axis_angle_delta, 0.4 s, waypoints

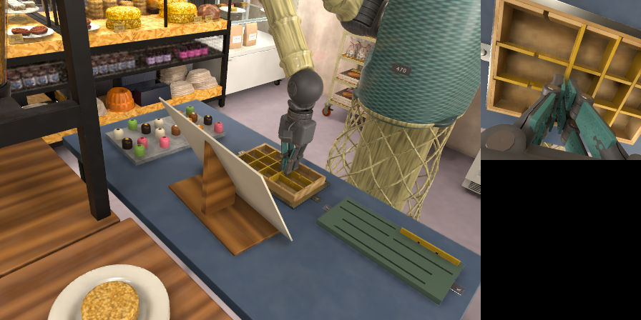R 673 -99 36, 0 0 -100, -12 -99 0, 3. Camera 1456 272 586, -69 -48 -54, -61 78 10

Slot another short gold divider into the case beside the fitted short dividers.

position: 0.0 0.0 -0.9; rotation: 0.95 0.31 -0.09 0.1; gripper: 0.0
